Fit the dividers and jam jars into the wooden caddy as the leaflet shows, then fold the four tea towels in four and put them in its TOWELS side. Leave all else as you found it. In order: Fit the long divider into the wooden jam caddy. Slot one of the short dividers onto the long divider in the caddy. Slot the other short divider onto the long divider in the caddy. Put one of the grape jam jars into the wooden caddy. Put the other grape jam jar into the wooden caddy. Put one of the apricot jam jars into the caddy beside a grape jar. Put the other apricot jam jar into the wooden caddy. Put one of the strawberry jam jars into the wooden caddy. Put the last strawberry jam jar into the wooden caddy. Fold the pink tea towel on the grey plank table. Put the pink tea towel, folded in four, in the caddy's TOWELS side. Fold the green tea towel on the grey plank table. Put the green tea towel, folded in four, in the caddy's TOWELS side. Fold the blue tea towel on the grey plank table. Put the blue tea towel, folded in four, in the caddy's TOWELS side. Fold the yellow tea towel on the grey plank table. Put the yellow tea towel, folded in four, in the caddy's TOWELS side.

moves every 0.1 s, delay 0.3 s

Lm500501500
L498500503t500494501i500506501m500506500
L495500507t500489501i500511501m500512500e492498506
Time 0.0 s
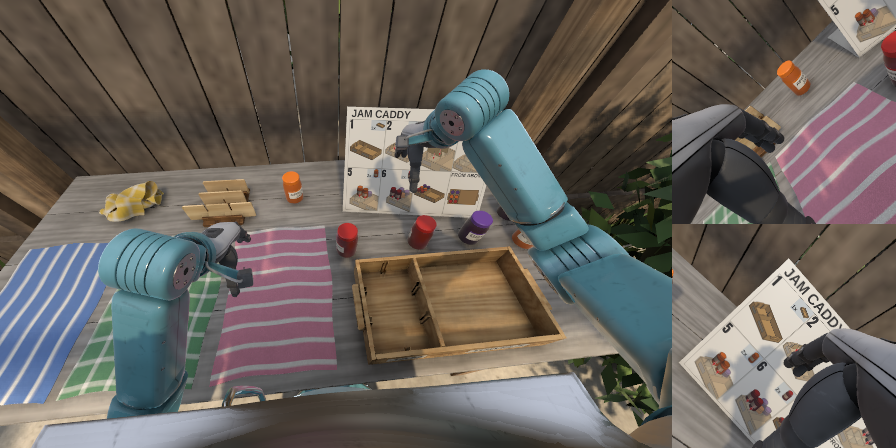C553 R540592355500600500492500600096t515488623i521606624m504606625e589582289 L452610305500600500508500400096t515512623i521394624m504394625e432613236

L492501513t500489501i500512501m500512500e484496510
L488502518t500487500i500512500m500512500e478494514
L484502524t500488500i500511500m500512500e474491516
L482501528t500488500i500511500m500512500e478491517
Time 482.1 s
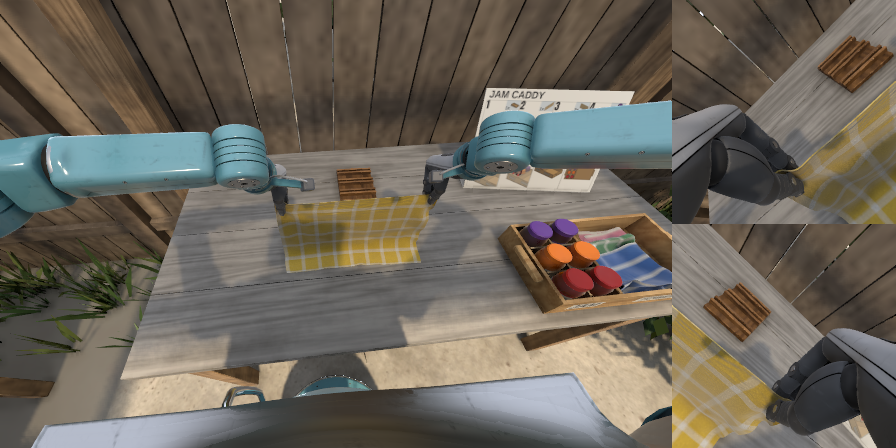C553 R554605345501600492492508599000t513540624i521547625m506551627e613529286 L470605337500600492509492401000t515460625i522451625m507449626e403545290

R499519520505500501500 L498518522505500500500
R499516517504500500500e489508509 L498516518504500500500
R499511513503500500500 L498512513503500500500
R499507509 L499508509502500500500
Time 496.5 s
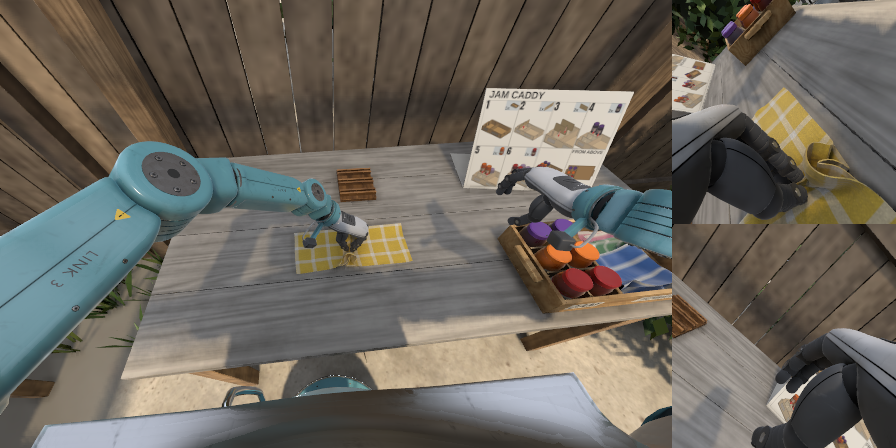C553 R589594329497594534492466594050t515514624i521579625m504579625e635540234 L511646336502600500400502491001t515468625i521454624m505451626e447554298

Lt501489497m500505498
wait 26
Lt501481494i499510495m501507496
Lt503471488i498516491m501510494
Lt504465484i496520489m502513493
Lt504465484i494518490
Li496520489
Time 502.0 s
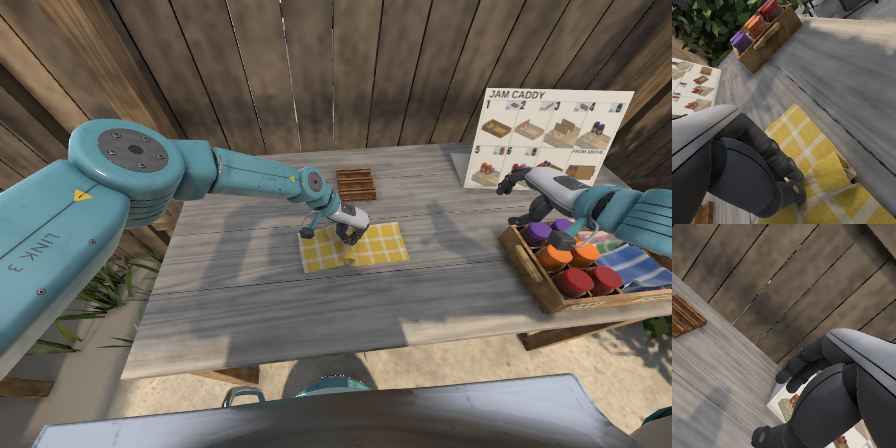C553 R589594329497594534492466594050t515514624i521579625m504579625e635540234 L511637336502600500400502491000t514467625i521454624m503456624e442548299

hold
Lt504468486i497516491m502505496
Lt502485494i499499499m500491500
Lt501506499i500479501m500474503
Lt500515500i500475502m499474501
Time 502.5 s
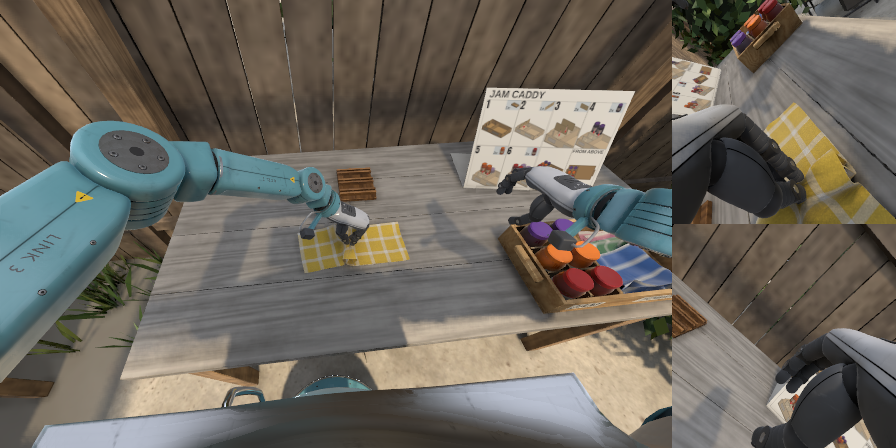C553 R589594329497594534492466594050t515514624i521579625m504579625e635540234 L511637336502600500400502491000t515467625i521454624m503456624e442549299

Lt501521501i499477500m499478500
Lt500513501i500486500
Lm499496499
Li500498500m500499500
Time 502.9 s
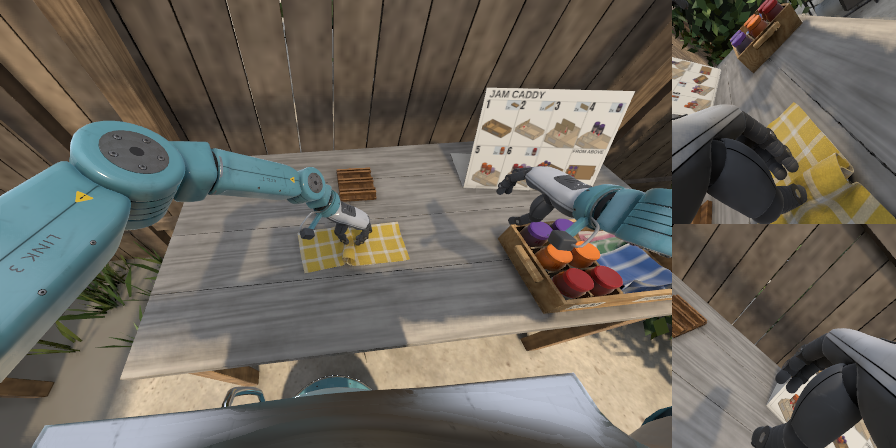C553 R589594329497594534492466594050t515514624i521579625m504579625e635540234 L511637336502600500400502491025t515473624i521434626m505432626e442549299

Lt500499500
hold
hold
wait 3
L500501500
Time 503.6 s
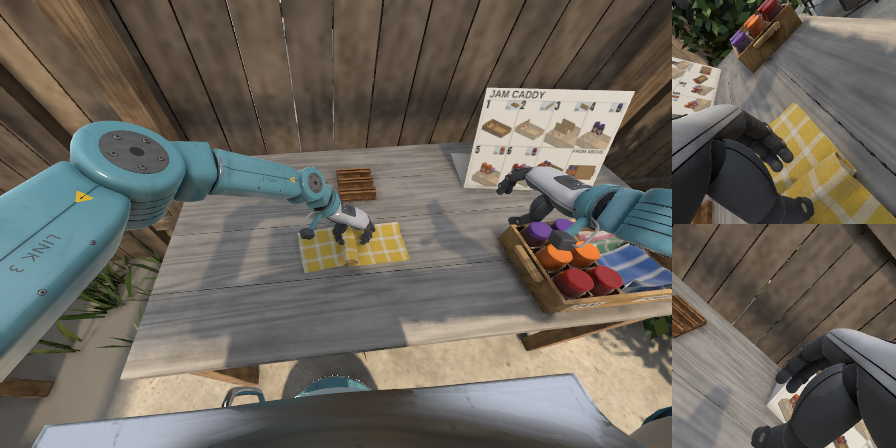C553 R589594329497594534492466594050t515514624i521579625m504579625e635540234 L511637336502600500400502491040t515481624i521425625m504425625e442549299

L500504500
L500507500e499509498
L500510500e499513498
L499512500e500514497
L499513500e501514497
L499511500e501512497
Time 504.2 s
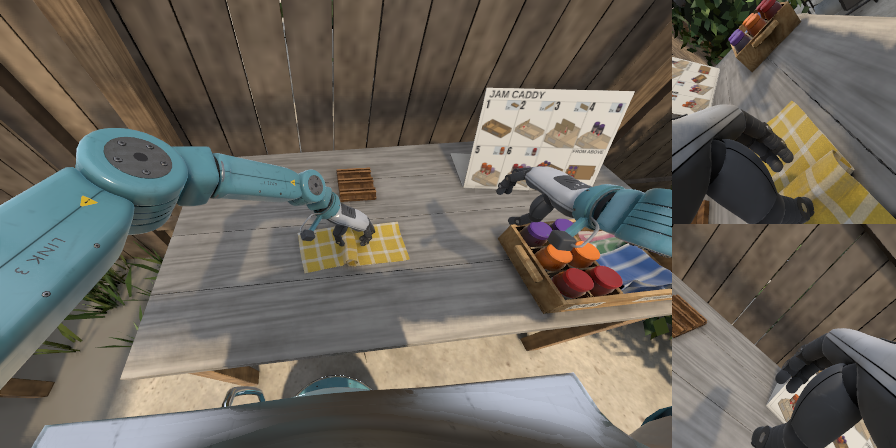C553 R589594329497594534492466594050t515514624i521579625m504579625e635540234 L511639336502600500400502491040t515481624i521425625m504425625e442551299

L500509499e500510498
L500505500e500506499
L500503500e500503499
Le500501500
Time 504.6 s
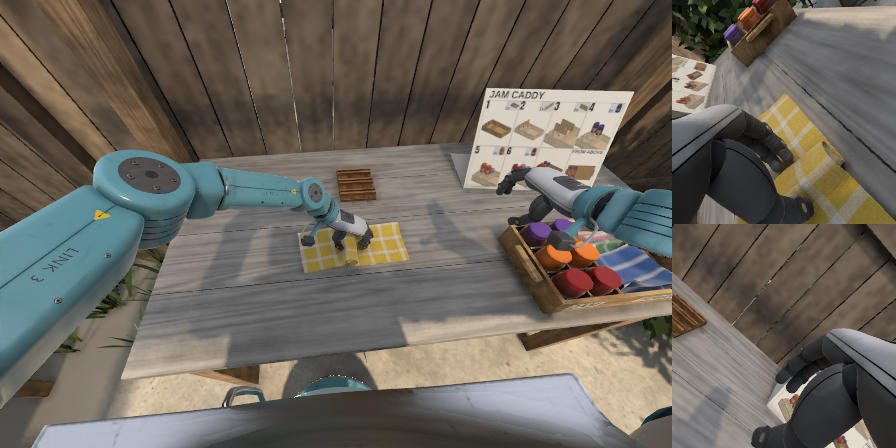C553 R589594329497594534492466594050t515514624i521579625m504579625e635540234 L511644336502600500400502491040t515481624i521425625m504425625e442556298

hold
hold
hold
hold
hold
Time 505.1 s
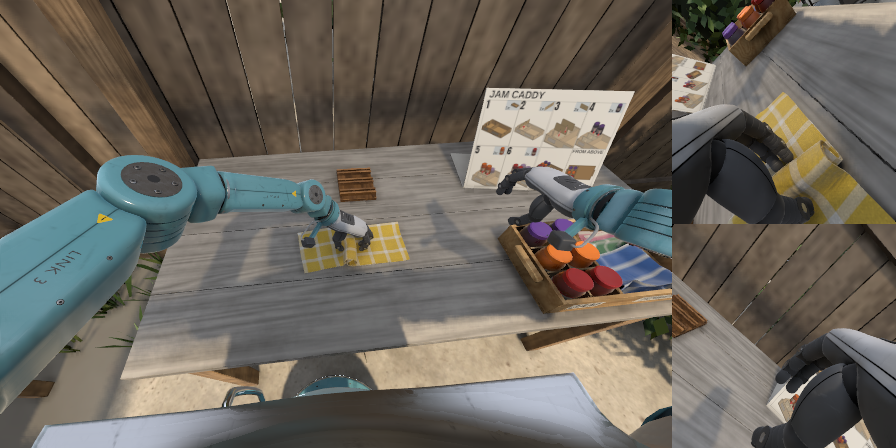C553 R589594329497594534492466594050t515514624i521579625m504579625e635540234 L511645336502600500400502491040t515481624i521425625m504425625e442558297

hold
Lt500498500i500502500m500502500
Lt500496500i500505500m500505500
Lt500496500
Lt500496500i500505500m500505500
Lt500496500i500505500m500505500
Li500505500m500505500
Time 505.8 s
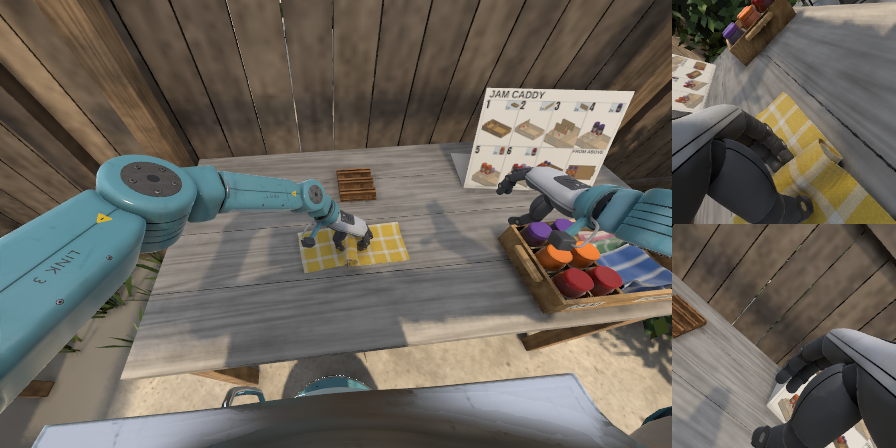C553 R589594329497594534492466594050t515514624i521579625m504579625e635540234 L511645336502600500400502491035t516478624i521428625m504428625e442558297

Lt499497500i500505500m500505500
Lt499496500i500505500m500505500
Li500505500m500505500
Lt500496500i500505500m500505500
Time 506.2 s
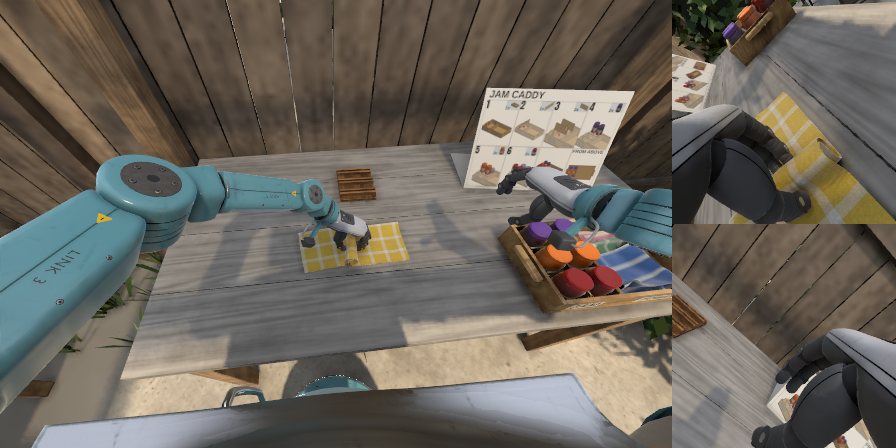C553 R589594329497594534492466594050t515514624i521579625m504579625e635540234 L511645336502600500400502491025t516475624i521434625m504434625e442558297

Lt500496500i500505500m500505500
Lt500496500i500505500m500505500
Lt500495500i500505500m500505500
Lt500495500i500506500m500505500
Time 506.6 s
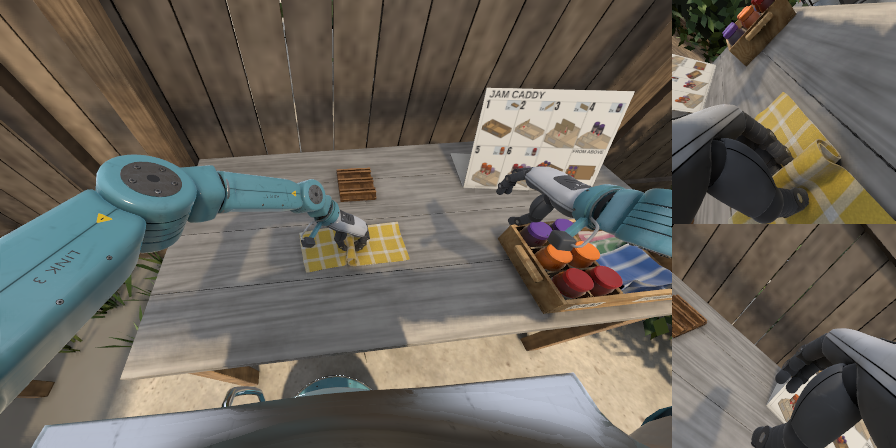C553 R589594329497594534492466594050t515514624i521579625m504579625e635540234 L511645336502600500400502491016t515471624i521440625m504440625e442558297

Lt500494500i500507500m500506500
Lt500498499i500508499m500507499
Li500509498m500507499
Li500506499m500508499
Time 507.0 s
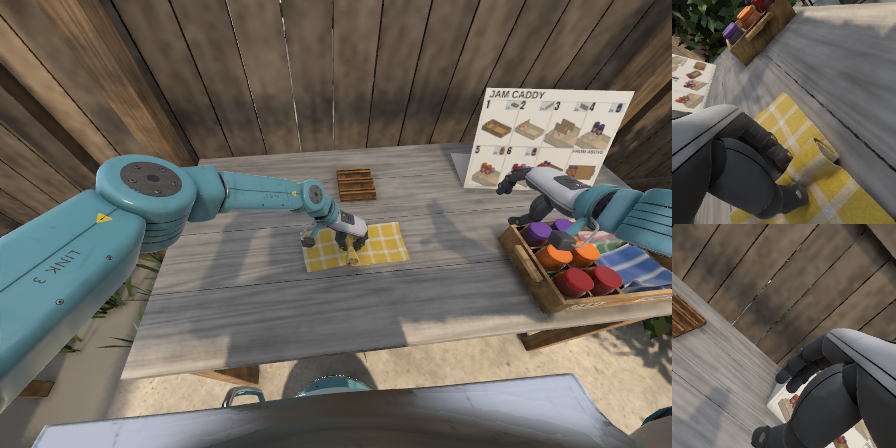C553 R589594329497594534492466594050t515514624i521579625m504579625e635540234 L511645336502600500400502491011t515470625i521444626m504444626e442558297

Lt501482496i499510496m500505497
Lt503469490i498517492m501508494
Lt504458483i497523488m501511492
hold
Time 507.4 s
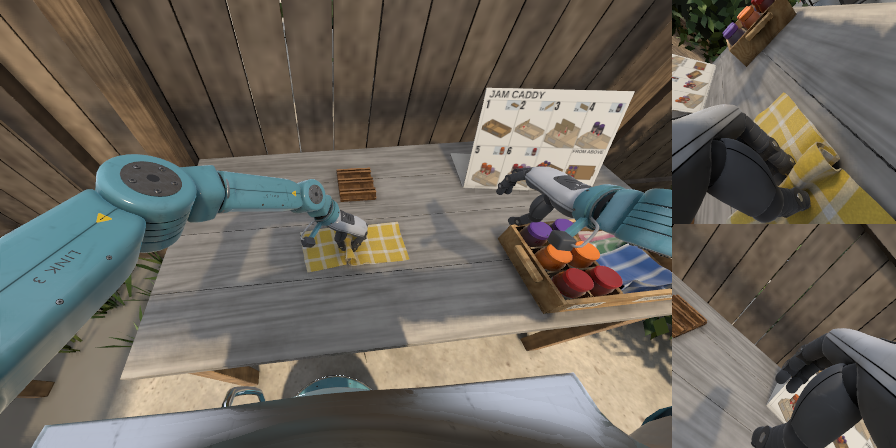C553 R589594329497594534492466594050t515514624i521579625m504579625e635540234 L511645336502600500400502491009t515473625i521449626m504449627e442558297

Li497520489
hold
Lt504463483m503510495
hold
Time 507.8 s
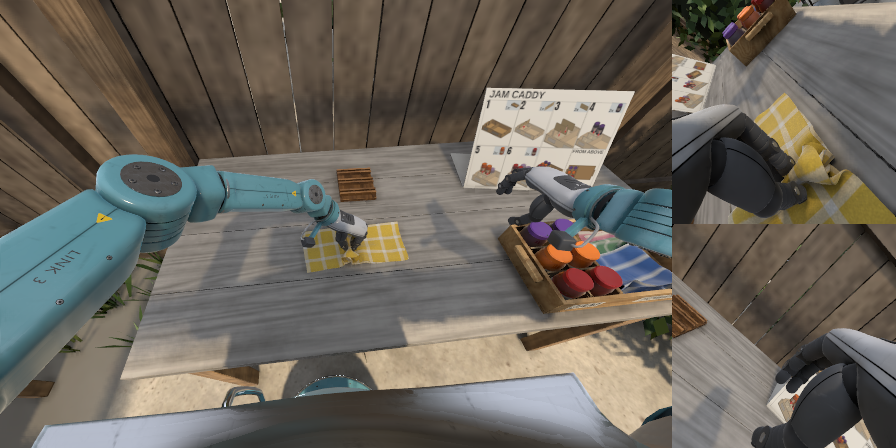C553 R589594329497594534492466594050t515514624i521579625m504579625e635540234 L511645336502600500400502491001t515467625i521451625m502451624e442558297

L500500500
Li496523488
Lm503511494
hold
Lt504462483
Lm501512494
hold
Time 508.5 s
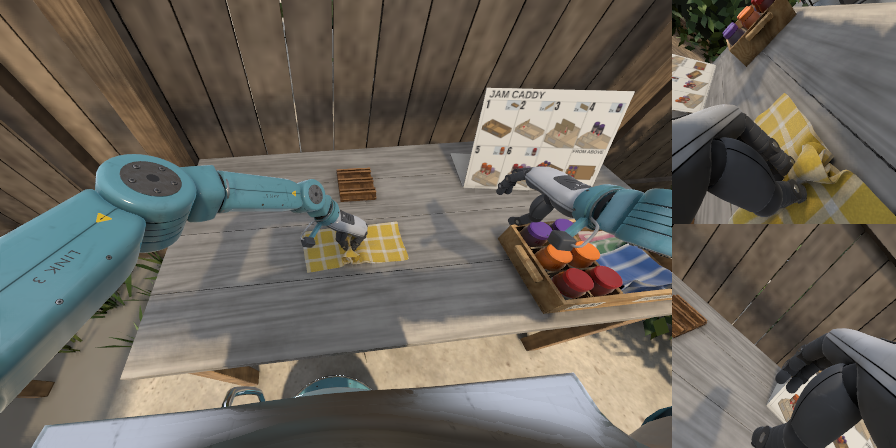C553 R589594329497594534492466594050t515514624i521579625m504579625e635540234 L511645336502600500400502491001t515467625i522451625m503451625e442558297

hold
Lt504462482
Li496524487m503512493
L500498500
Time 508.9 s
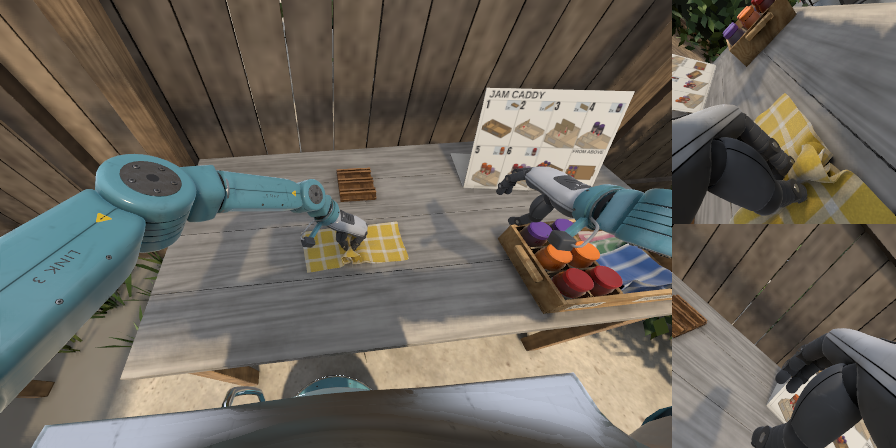C553 R589594329497594534492466594050t515514624i521579625m504579625e635540234 L511645336502600500400502491000t515466625i522451625m502451625e442558297

L500493500
L499486500
L499478500
L499471500
L499466500e489475503
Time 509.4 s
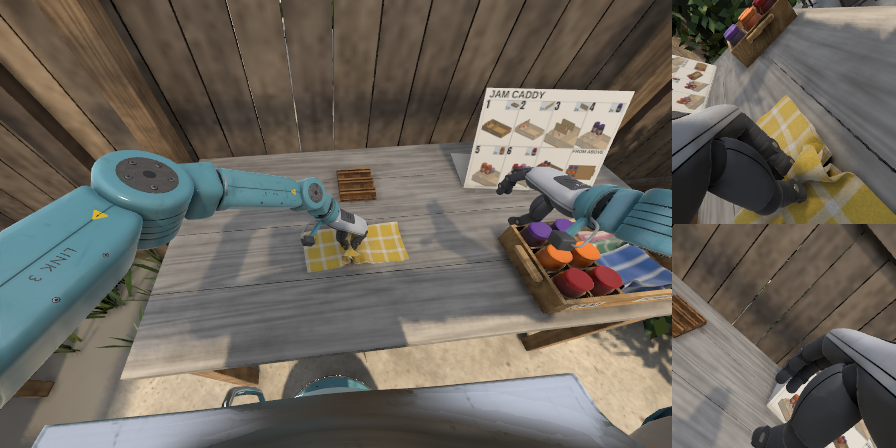C553 R589594329497594534492466594050t515514624i521579625m504579625e635540234 L511643336502600500400502491000t515466625i521451625m503451625e441556298

L499463500e488474502
L497462499e488471501
L495463497e488470500
L491464495
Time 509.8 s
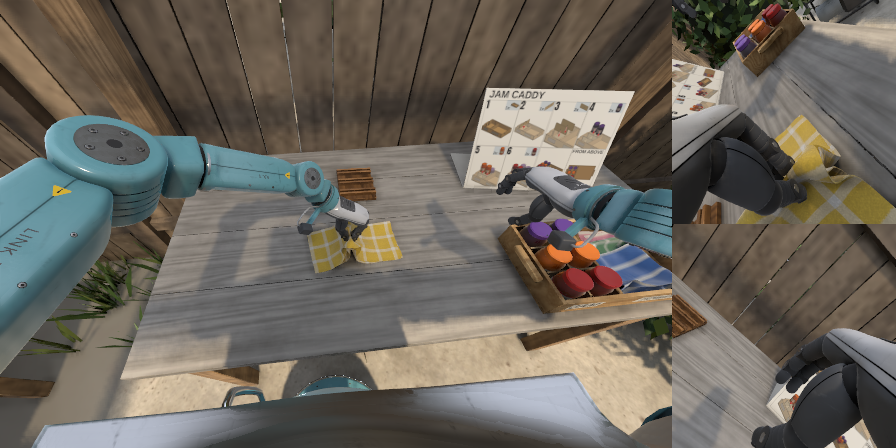C553 R589594329497594534492466594050t515514624i521579625m504579625e635540234 L510631336502600500400502491000t515466625i521451625m503451625e438547299

L489464493
L487464493500499500500
L487465493
L486466492
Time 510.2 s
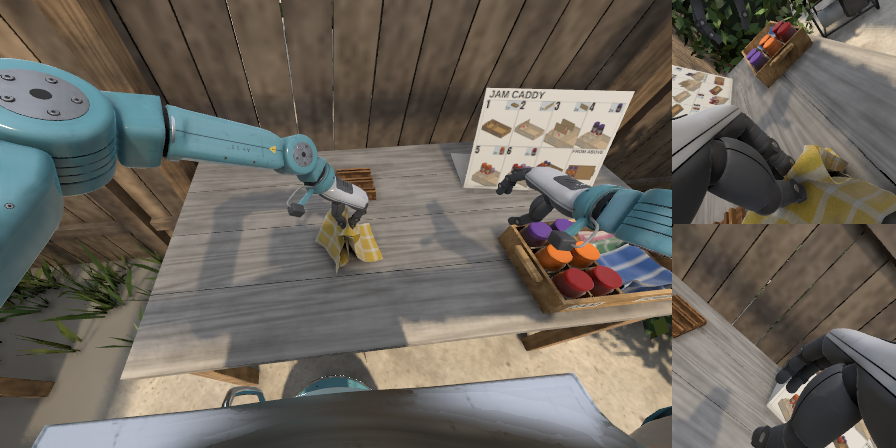C553 R589594329497594534492466594050t515514624i521579625m504579625e635540234 L507615334502600500400502491000t515466625i521451625m503451625e432535299

L484469491
L480473489
L476477487
L472480486499499500500
